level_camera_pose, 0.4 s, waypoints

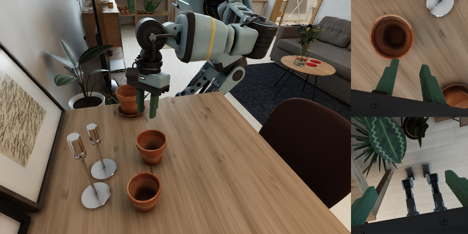R -203 159 1030, 0 100 0, -29 0 96, 110. L -70 333 450, -7 99 -14, -85 1 53, 35. Camera 480, 3 61 79, 100 -4 0
R449540508500600500471500596110 L482583362493599486415501553035

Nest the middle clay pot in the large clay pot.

L488585352490598482411500546035
